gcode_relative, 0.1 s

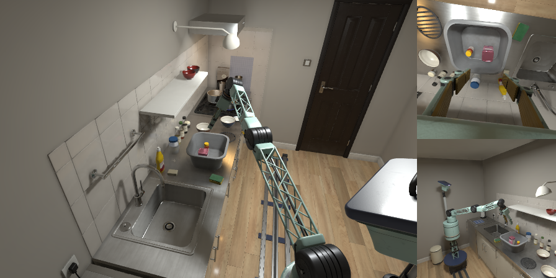R 654 -972 391, 41 0 -91, 1 100 0, 102. Base. Camera 327 574 1282, 19 -81 -55, -97 -24 2

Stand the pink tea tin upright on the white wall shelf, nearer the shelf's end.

G91 G1 X-0.7 Y0.9 Z-11.5
